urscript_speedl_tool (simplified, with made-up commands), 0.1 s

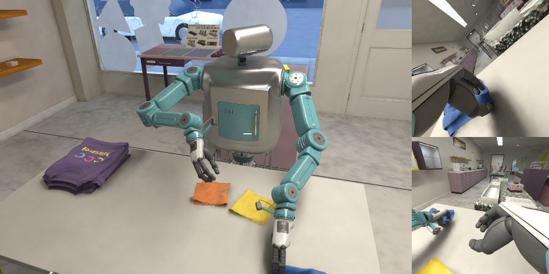R 5 617 852, 57 76 -30, -39 -7 -92, 30, tips 15 25 124, 21 69 125, 4 70 125. L 189 793 610, -7 93 -35, 19 36 92, 34, tips 15 -22 124, 21 -71 125, 4 -72 126. Base. Camera 1618, -2 48 88, 100 4 0

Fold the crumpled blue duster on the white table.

right: speedl(in_tool([0.000, 0.000, 0.000, 0.00, 0.00, 0.00]), a=5)
right: rq_move(175)
right: set_thumb([0.000, 0.000, 0.000])
right: set_index([0.000, 0.000, 0.000])
right: set_middle([0.000, 0.000, 0.000])
left: speedl(in_tool([0.000, 0.000, 0.003, 0.00, 0.00, 0.00]), a=5)
left: rq_move(163)
left: set_thumb([0.000, 0.000, 0.000])
left: set_index([0.000, 0.000, 0.000])
left: set_middle([0.000, 0.000, 0.000])
set_base([0.000, 0.000, 0.00])
